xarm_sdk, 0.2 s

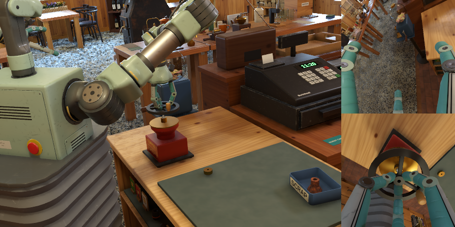R 436 -218 1085, -1 0 -100, -64 -77 0, 15, tips 0 -14 147, 15 9 147, -13 8 146. L 419 239 1302, 82 -29 -50, -39 -91 -11, 142, tips 0 82 147, 71 -41 147, -71 -41 147. Base. Camera -832 -773 1590, 86 36 -36, 35 -93 -10
right.set_servo_cartesian([435.5, -218.0, 1084.6, 179.8, 0.2, -39.7])
right.set_gripper_position(90)
right.move_thumb(0.0, -14.1, 147.0)
right.move_index(14.5, 8.8, 147.0)
right.move_middle(-13.2, 7.8, 146.1)
left.set_servo_cartesian([419.2, 238.6, 1301.6, -167.3, -59.3, -34.0])
left.set_gripper_position(850)
left.move_thumb(0.0, 82.0, 146.6)
left.move_index(71.1, -41.1, 146.5)
left.move_middle(-71.1, -41.0, 146.5)
base.move(0.0, 0.0, 0.0)

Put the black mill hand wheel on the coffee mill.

right.set_servo_cartesian([435.5, -217.6, 1084.1, 179.8, -0.3, -39.7])
right.set_gripper_position(3)
right.move_thumb(0.0, -0.7, 140.6)
right.move_index(-3.5, -4.0, 136.0)
right.move_middle(2.3, -0.5, 137.3)
left.set_servo_cartesian([419.0, 238.6, 1301.7, -167.3, -59.2, -34.0])
base.move(-0.2, -0.1, 0.0)
